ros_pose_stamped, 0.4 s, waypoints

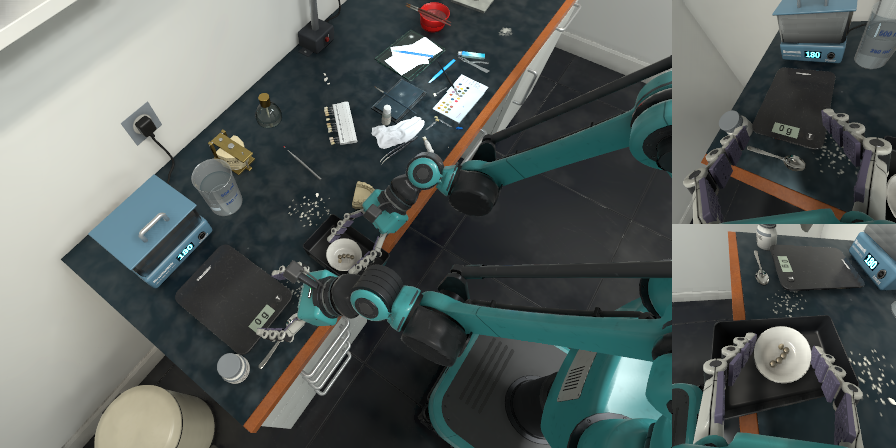R 644 119 41, 28 69 -67, 93 -37 0, 78. L 675 314 124, 68 35 -64, 45 -89 -1, 102. Camera 415 401 887, 30 -34 -89, -80 -60 -4
right_pose: {position: {x: 0.6443, y: 0.1187, z: 0.0415}, orientation: {x: -0.757, y: -0.510, z: -0.338, w: 0.230}}
right_gripper: {position: 0.0783}
left_pose: {position: {x: 0.6746, y: 0.3144, z: 0.1239}, orientation: {x: -0.882, y: -0.207, z: -0.411, w: 0.099}}
left_gripper: {position: 0.1016}

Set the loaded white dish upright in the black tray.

right_pose: {position: {x: 0.6452, y: 0.1193, z: 0.0351}, orientation: {x: -0.758, y: -0.510, z: -0.337, w: 0.229}}
right_gripper: {position: 0.0743}
left_pose: {position: {x: 0.6746, y: 0.3143, z: 0.1238}, orientation: {x: -0.882, y: -0.207, z: -0.411, w: 0.099}}
